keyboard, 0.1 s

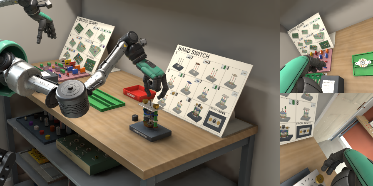R 59 516 1400, -1 100 1, 91 1 -41, 28, tips 15 25 124, 24 68 125, 6 69 125, -10 40 66, -22 39 59. L -422 397 1798, 0 100 0, -39 0 -92, 96, tips 15 12 123, 21 -106 124, 4 -106 125, -13 -107 122, -28 -104 102. Base. Camera 1525, 0 34 94, 100 -1 0

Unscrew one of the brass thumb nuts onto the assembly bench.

R> d1 f3 s2 x1
